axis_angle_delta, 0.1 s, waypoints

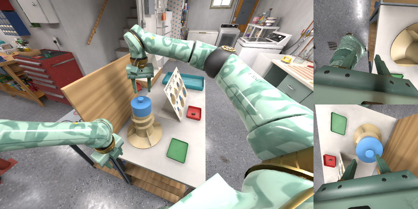R 539 -167 1174, 1 0 -100, 30 95 0, 55. L 379 44 959, 0 -1 -100, 55 -83 1, 55. Base. Head -26 41. Camera 120 -37 1454, 68 -34 -65, -44 -90 0

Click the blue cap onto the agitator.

right position: -2.3 -4.1 1.3; rotation: 0.52 0.85 0.11 0.4
left position: 0.0 -0.1 0.0; rotation: -0.10 -0.99 0.11 0.2
base: 0.0 0.0 0.1
head: 0.8 0.0
